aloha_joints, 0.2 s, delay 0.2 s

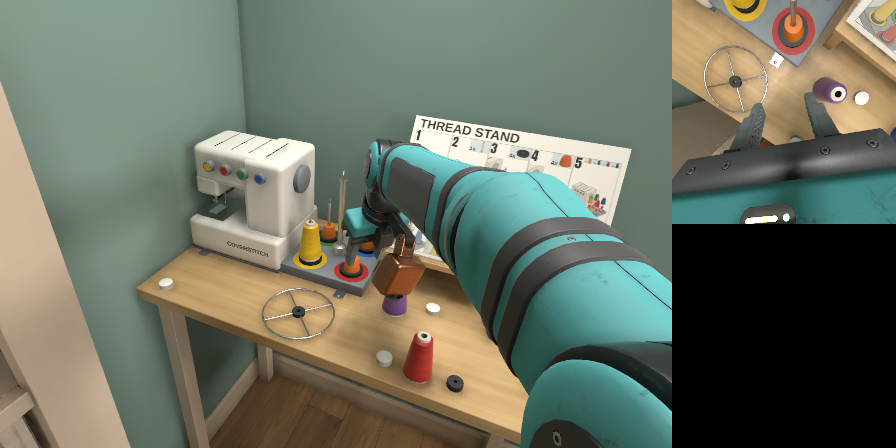R joints 62 -5 111 7 58 159, 361 -516 160, 22 -21 -95, -69 -73 0, 51. Base. Camera 164 133 632, 32 -80 -51, -92 -39 4
[1.080, -0.095, 1.934, 0.117, 1.008, 2.770, 0.46, 0.000, 0.000, 0.000]

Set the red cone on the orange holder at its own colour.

[1.194, -0.224, 2.089, 0.111, 1.066, 2.675, 0.46, 0.000, 0.000, 0.000]
